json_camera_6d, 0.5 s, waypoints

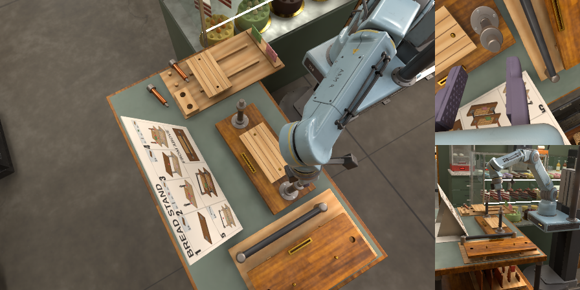R 220 91 608, 29 49 82, 22 80 -56, 43. Base. Camera 853, -5 -32 -95
{"arm": {"position": [0.220, 0.091, 0.608], "rotation": [0.932, -0.340, -0.126, 0.217, 0.801, -0.558], "gripper": 0.043}, "base": [0.000, 0.000, 0.000]}

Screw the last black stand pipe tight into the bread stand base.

{"arm": {"position": [0.240, 0.118, 0.648], "rotation": [0.873, -0.473, 0.114, 0.485, 0.821, -0.301], "gripper": 0.043}, "base": [0.000, 0.000, 0.000]}
